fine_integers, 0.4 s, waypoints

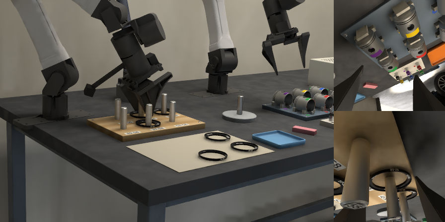R 211 -143 30, 14 49 -86, -96 27 0, 75. L 328 300 122, 47 -4 -88, 66 68 32, 75. Camera 1238 -1016 361, -71 66 -24, 67 74 5
21061,-14307,2954,-16166,21356,4394,7493,32796,30025,12193,10751,24469,2196,7500

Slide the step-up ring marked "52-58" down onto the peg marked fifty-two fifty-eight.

21120,-14332,2861,-16142,21418,4394,5673,32801,30029,12200,10749,24468,2197,7500
